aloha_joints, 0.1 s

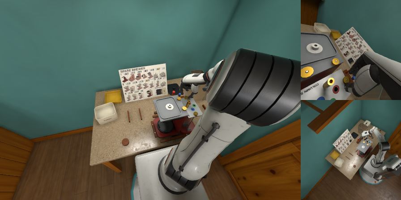R joints 46 4 118 26 66 -119, 464 -229 254, 0 -1 -100, 86 51 -1, 20, tips 18 37 177, 22 95 178, 9 61 105, -14 57 94, -30 55 85. Torso joints 515. Base. Camera 16 136 827, 62 -15 -77, -24 -97 0
[0.802, 0.071, 2.068, 0.454, 1.147, -2.085, 0.15, 0.018, 0.037, 0.177, 0.022, 0.095, 0.178, 0.009, 0.061, 0.105, -0.014, 0.057, 0.094, -0.030, 0.055, 0.085, 0.515, 0.000, 0.000, 0.000]

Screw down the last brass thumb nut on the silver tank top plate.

[0.790, 0.010, 2.141, 0.473, 1.128, -2.081, 0.13, 0.022, 0.039, 0.177, 0.021, 0.095, 0.178, 0.009, 0.062, 0.105, -0.014, 0.057, 0.093, -0.030, 0.056, 0.084, 0.515, 0.000, 0.000, 0.000]
